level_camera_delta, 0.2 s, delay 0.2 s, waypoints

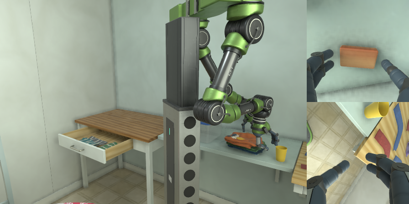R 589 459 1078, 54 84 10, 82 -55 15, 31, tips 0 -25 145, 12 23 147, -12 24 147. L 730 588 1638, 6 100 4, -52 0 85, 90, tips 0 54 146, 12 -53 146, -12 -53 147. Base. Camera 1400, 0 20 98, 100 2 0

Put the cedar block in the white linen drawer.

R500500500500500500501t500500500i500500499m500500499 L502516500500500500499t500500500i500500501m500501500 B499500500
